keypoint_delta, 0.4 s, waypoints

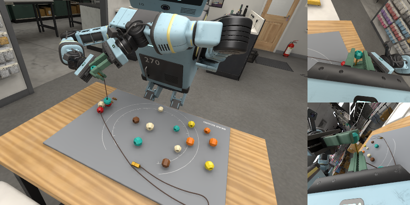R -173 314 614, 75 -1 -66, -51 64 -58, 4. L -192 268 588, -76 60 -26, -49 -25 84, 23. Base. Camera 475, 6 56 83, 99 -11 0

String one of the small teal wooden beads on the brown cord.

R500500500498503497502497503 L505509507494497509507503488 B500500500
